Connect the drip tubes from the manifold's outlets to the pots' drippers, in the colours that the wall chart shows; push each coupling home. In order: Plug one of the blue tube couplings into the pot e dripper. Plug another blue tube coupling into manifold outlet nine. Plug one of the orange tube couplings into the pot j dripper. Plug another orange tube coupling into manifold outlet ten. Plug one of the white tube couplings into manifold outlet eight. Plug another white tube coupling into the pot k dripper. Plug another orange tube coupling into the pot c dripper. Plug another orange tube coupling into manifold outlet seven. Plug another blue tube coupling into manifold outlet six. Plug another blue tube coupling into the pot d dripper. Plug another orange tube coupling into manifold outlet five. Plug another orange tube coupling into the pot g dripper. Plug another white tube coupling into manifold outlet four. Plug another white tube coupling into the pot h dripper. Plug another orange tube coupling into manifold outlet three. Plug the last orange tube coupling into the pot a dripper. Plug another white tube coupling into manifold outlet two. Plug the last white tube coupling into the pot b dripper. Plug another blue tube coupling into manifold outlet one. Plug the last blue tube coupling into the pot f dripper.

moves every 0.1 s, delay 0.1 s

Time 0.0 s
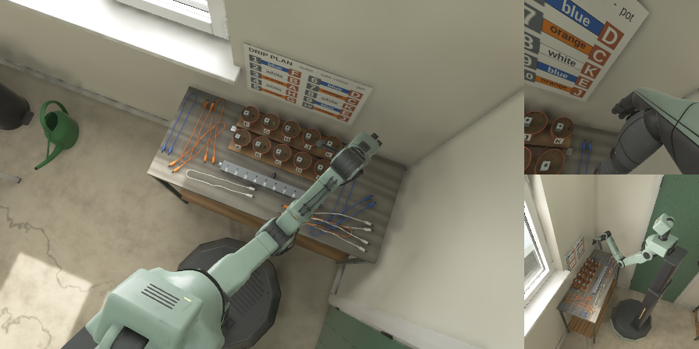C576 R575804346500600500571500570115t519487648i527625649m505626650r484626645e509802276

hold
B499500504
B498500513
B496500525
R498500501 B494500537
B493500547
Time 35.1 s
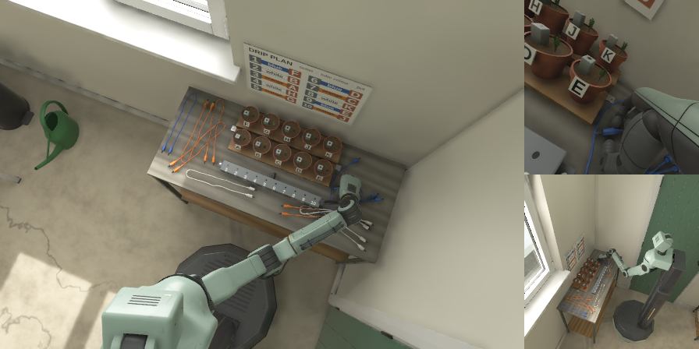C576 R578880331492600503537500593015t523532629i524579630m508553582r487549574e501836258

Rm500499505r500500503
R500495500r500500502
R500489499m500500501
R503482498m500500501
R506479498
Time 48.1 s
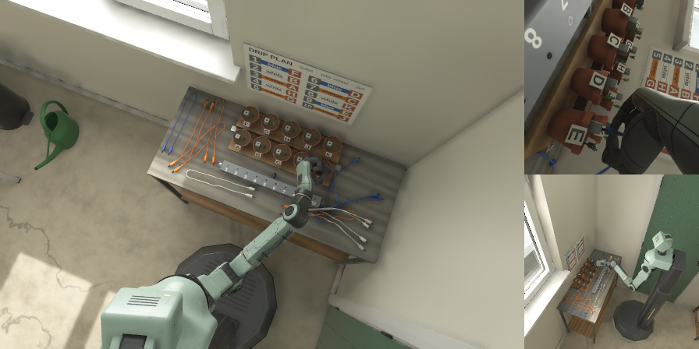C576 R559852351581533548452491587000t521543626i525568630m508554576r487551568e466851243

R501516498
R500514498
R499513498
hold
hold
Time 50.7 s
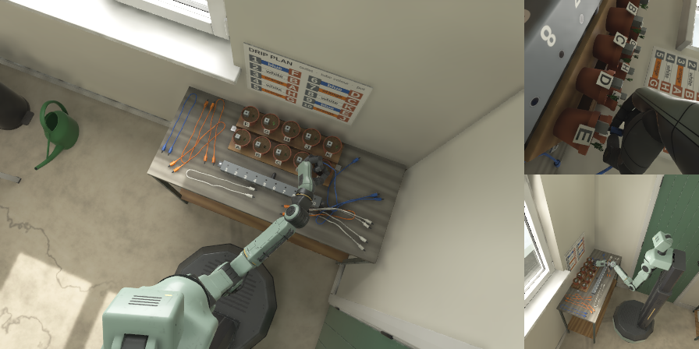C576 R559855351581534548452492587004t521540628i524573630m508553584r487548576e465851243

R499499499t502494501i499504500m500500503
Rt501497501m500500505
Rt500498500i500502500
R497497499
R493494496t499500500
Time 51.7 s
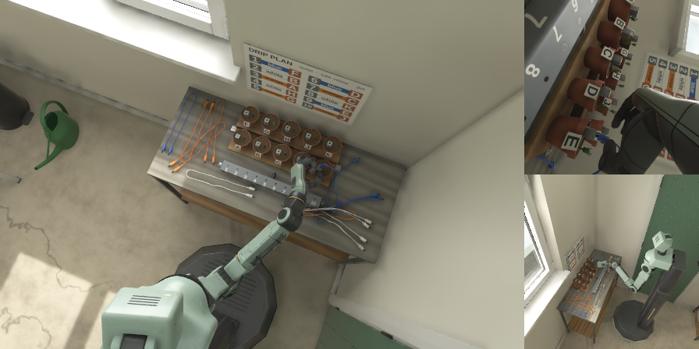C576 R552848347581534548452492587013t522534629i523579631m508553590r487548580e461852239

hold
hold
R506503504t500502500i500498500
R512506507t500502499i500498499
R515507508t501506497i501494497m500500498r500500498
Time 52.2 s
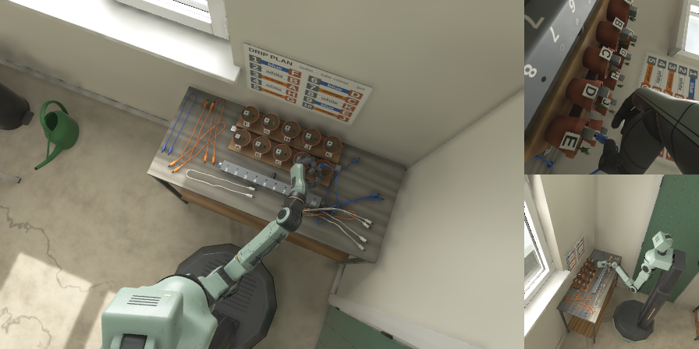C576 R554849348581534548452492587011t522535629i523578631m508553590r487548580e461852239

R513507508501499500500t500502500i500498500m499500500r500501500
R508504505t500502499i500497499m500500499r500500499
R502501501500500500500t500497501i500502501m500500501r500500501
Rt500499501
Ri500500501
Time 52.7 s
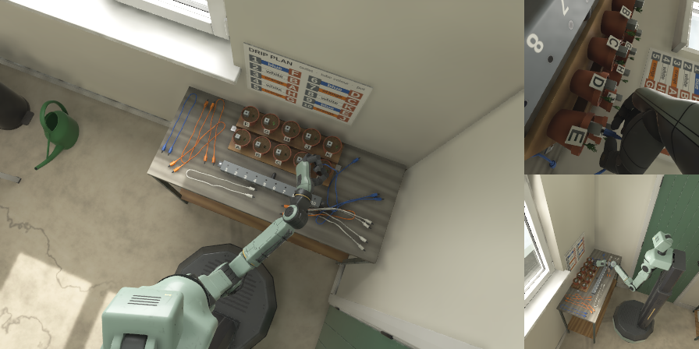C576 R558851350581533548452491587008t522537628i524575630m508553589r487548579e465851242

Rt500504501i500496501
Rt500505500
Ri500495500
Rt500498500i501495500
Ri501495500
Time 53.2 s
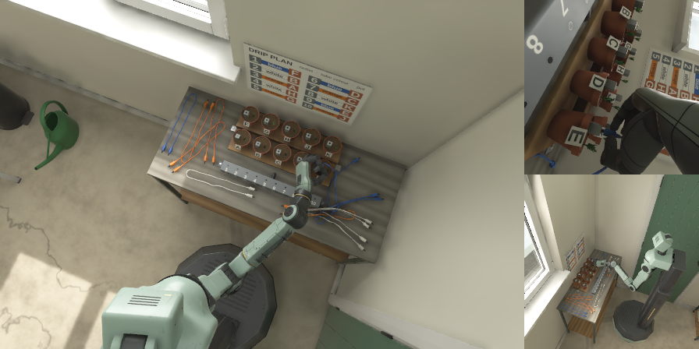C576 R558851350581533548452491587002t522541629i524571631m508553589r487548579e465851242

Rt501503498i501496498
Rt502515493i502489493m500500497r500500497
Rt503523488i504482487m500500496r500500496
Rt503523487i504480486
Rt503524487i505478486m500500496r500500497
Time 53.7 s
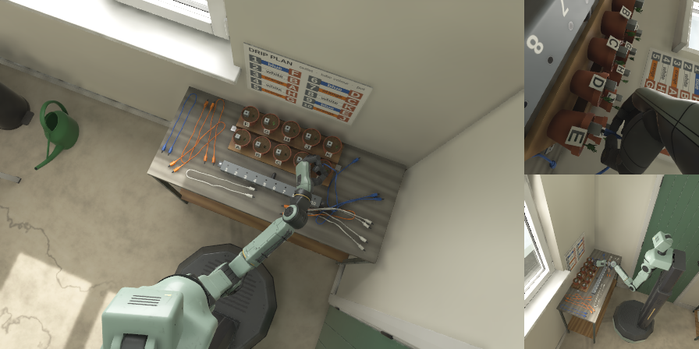C576 R558851350581533548452491587000t522542628i525567629m508553586r487549576e465851242

Rm500500496r500500497
Rm500500496r500500497
R501503500i505478485m500500496r500501497
R501506499m500500496r500501497
R500508498
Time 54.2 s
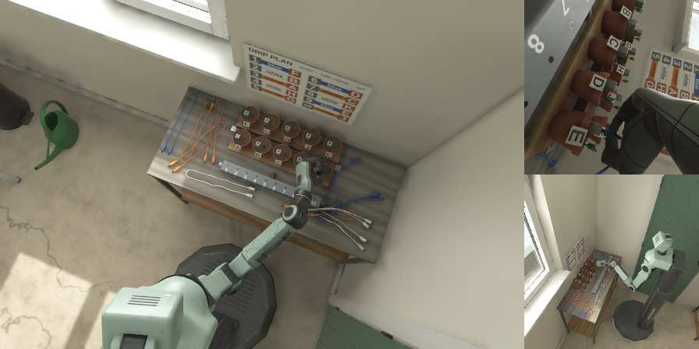C576 R558851350581533548452491587000t522543628i525567630m508553580r487549572e465851242

R500509498t504523486m500500497r500501497
R502509499
R504509500m500501498r500501498
R502510499
R501511498i505478485r500501499
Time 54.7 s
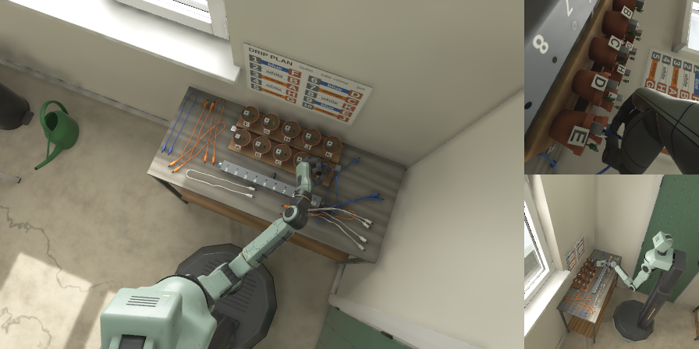C576 R558852350581533549452490587000t521543628i525567630m508554576r487551568e465851242

R501513498
R502514499
hold
hold
R501506500
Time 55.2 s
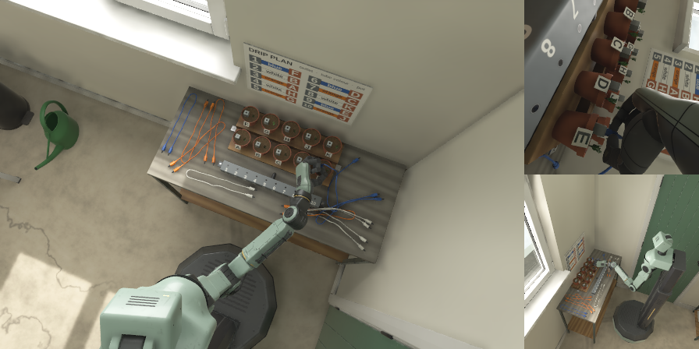C576 R558853350581533548452490587000t521544627i525568630m508554576r487551567e465851242

R500503501t504517490i504482489
R500502501t501506497i501493497
R500503501t499500500i500500501
Ri500501500
R500502501t500500499
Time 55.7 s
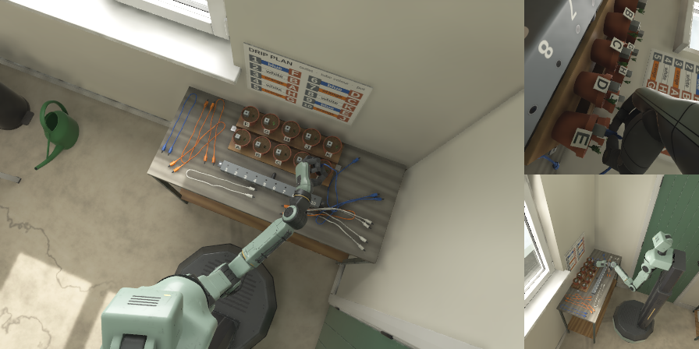C576 R558854350581533548452491587001t520542628i524569631m508554576r487551567e465851242

Rt501500499i500501499
Rt501497500i499503500
Rt502494501i499507500m500499504r500499503
Rt502494501m500498508r500497507
Rt502496501m500498509r500497508
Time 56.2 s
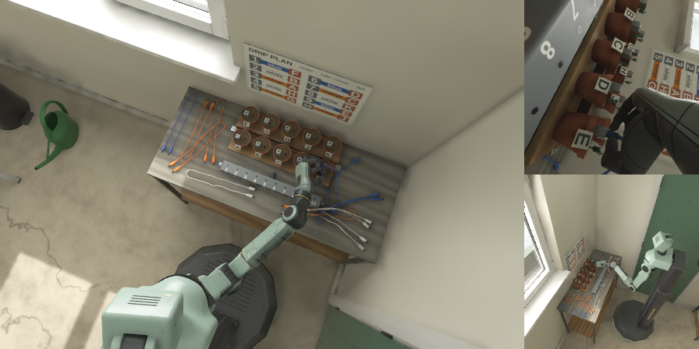C576 R558854350581533548452491587009t521536628i524575631m508553580r487550571e465851242

Ri500502500m500500507r500498507
R498498497i500503500m500501505r500500505
R494495495t500499500m500501504r500500504
R489491493
R486489492r500500501
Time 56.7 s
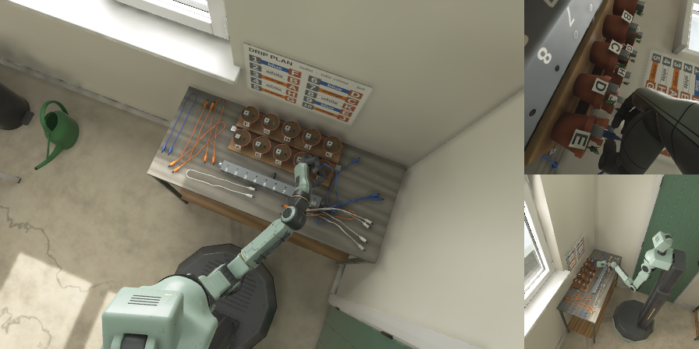C576 R556852349581533548452491587012t522534629i523579631m508553589r487548579e464851241

R488489493
R491491495
R495495497
hold
hold
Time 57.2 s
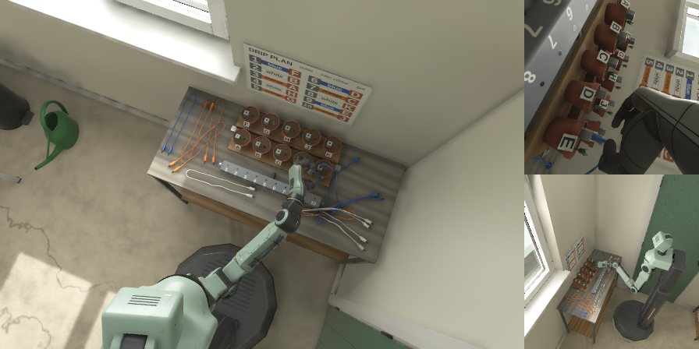C576 R551848346581533548452491587013t522534629i523579631m508553589r487548579e460852238

R500491498499499502500
R500480495498498504500
R507471495497497507500
R516469497495497510500
R529473502493497512500
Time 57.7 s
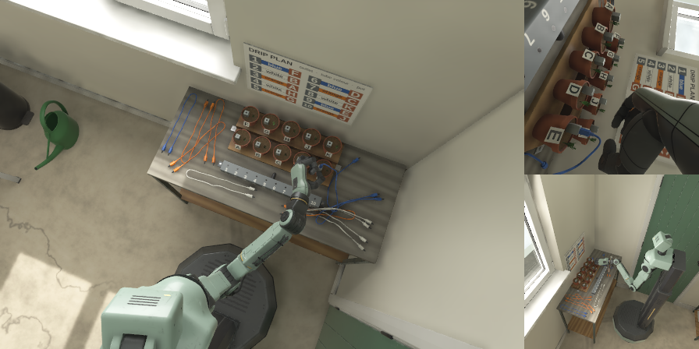C576 R553838344576541550449490586013t522534629i523579631m508553589r487548579e464851241

R539482506492497512500
R546494510492499512500
R548505512492501512500
R546513513492501511500
R542518514492501510500
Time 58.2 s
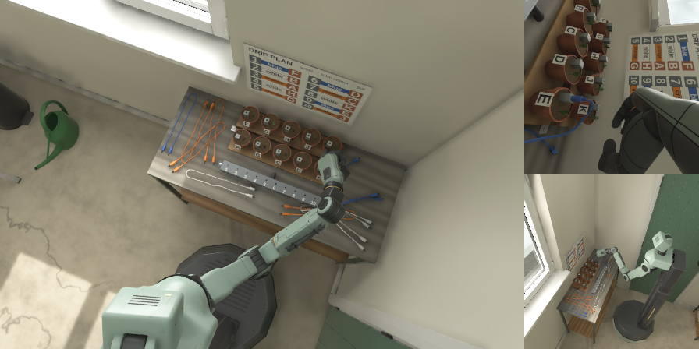C576 R575835349563564544450491586013t522534629i523579631m508553589r487548579e492841257

R536522513492501509500
R531524512493500508500
R527525511494500507500
R521526511495500507500
R516528511495500506500
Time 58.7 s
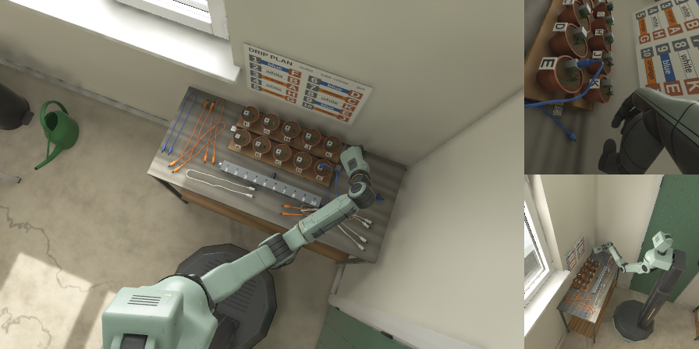C576 R593849355551579534451495587013t522534629i523579631m508553589r487548579e510826267

R513529511494500505500
R508532512494500504500
R503532512495500504500
R498527509496500503500
R496518506
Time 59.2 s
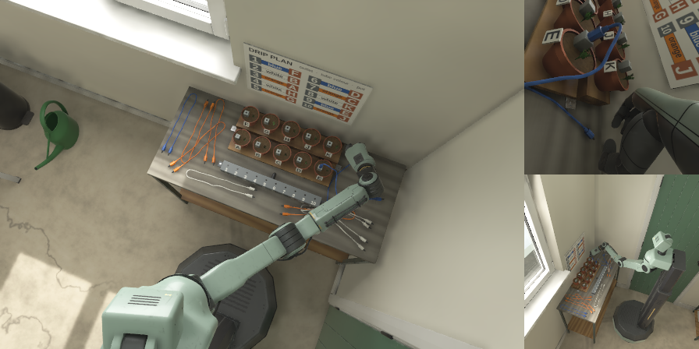C576 R598865361543587525451499587013t522534629i523579631m508553589r487548579e520813274

R497510503499500500500
hold
hold
hold
R500506501500498500500
R501512501500496500500
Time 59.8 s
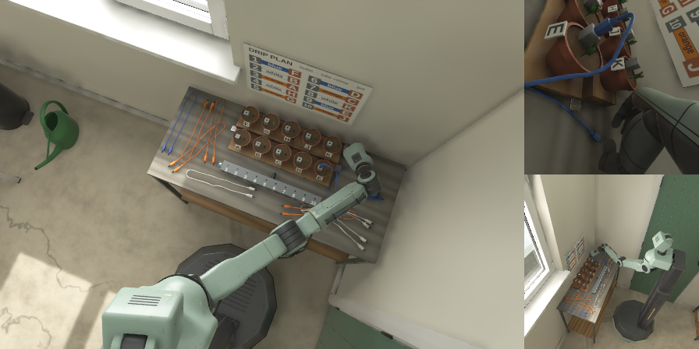C576 R597869362542587524451500587013t522534629i523579631m508553589r487548579e521810277

R501517500500496500500
R501519500500496500500
R500518500
R500514500
R499511500
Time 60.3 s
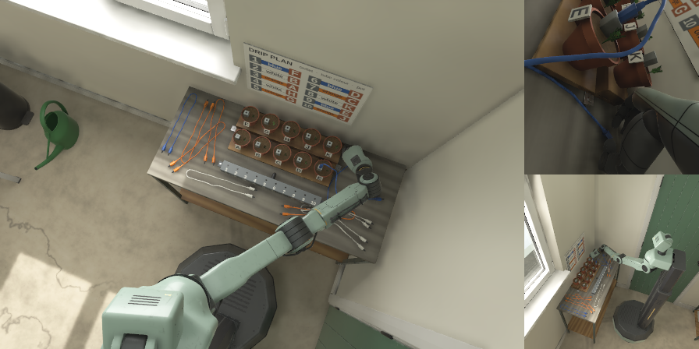C576 R597878362540588526445500584013t522534629i523579631m508553589r487548579e525803278

R499508500
hold
R499505500
hold
Rt500503500i500498501
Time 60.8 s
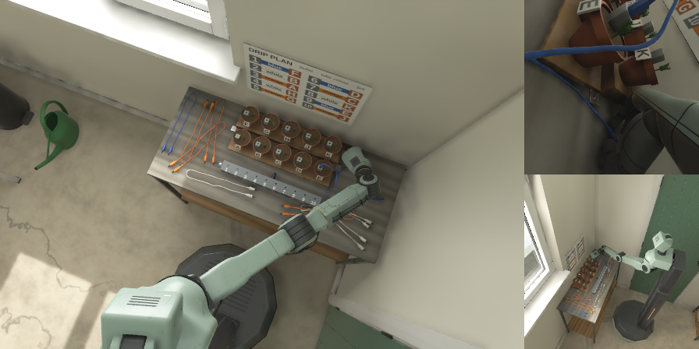C576 R597880362540587527445499584012t522534628i523578630m508553589r487548579e527799280

Rt500505500i500496501
hold
R499505499i500496501
Ri500496501
Rt500501500i500496500
